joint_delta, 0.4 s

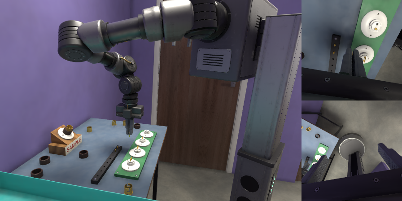R joints 150 25 -138 117 -52 40 -172, 453 -239 484, 0 0 -100, -26 -97 0, 110. L joints 77 41 -114 126 -69 -27 113, 348 270 94, 0 0 -100, -86 -52 0, 3. Torso joints 859. Camera -242 795 453, 65 -72 -26, -74 -68 4

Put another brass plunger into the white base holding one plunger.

R500499501499500501501500 L501345468471505495630497
